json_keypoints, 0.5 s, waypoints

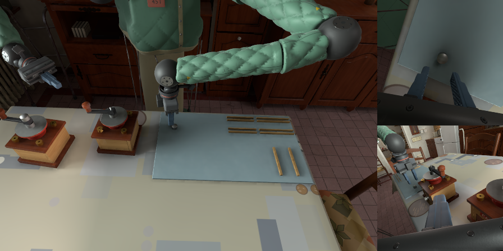R 332 -452 185, 72 65 -22, 67 -74 0, 0. L 480 -71 71, 0 -1 -100, 100 -4 0, 40. Base. Camera 1078 -175 716, -63 19 -75, 26 97 3
{"right": {"points": [245.3, -530.2, 212.0, 325.2, -444.2, 185.1, 338.6, -459.0, 185.1]}, "left": {"points": [480.7, -70.5, 191.3, 510.5, -72.4, 71.2, 450.3, -70.0, 71.3]}, "base": [0.0, 0.0, 0.000]}

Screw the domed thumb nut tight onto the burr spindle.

{"right": {"points": [245.3, -530.7, 211.8, 325.1, -444.6, 185.0, 338.6, -459.5, 185.0]}, "left": {"points": [480.5, -56.6, 179.3, 510.4, -57.2, 59.2, 450.2, -56.0, 59.3]}}
